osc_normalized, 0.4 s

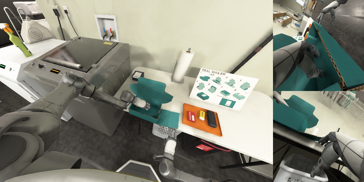R 439 -183 694, 86 -5 -51, 49 -22 84, 104, tips 9 -10 133, 25 113 135, 7 112 135, -11 113 131. L 604 48 762, 40 -13 -91, 16 98 -6, 59, tips 13 -14 134, 25 -88 135, 7 -88 135, -11 -89 131. Base. Head 11 46. Camera 130 16 1467, 68 13 -72, 19 -98 0

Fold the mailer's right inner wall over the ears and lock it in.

[-0.011, 0.004, 0.340, 0.006, 0.146, 0.144, -1.00, 0.000, 0.000, 0.000, 0.000, 0.000, 0.000, 0.000, 0.000, 0.000, 0.000, 0.000, 0.000, 0.000, 0.000, 0.000, 0.000, 0.000, 0.000, -0.19, 0.000, 0.000, 0.000, 0.000, 0.000, 0.000, 0.000, 0.000, 0.000, 0.000, 0.000, 0.000, 0.000, 0.000, 0.000, 0.000, 0.000]
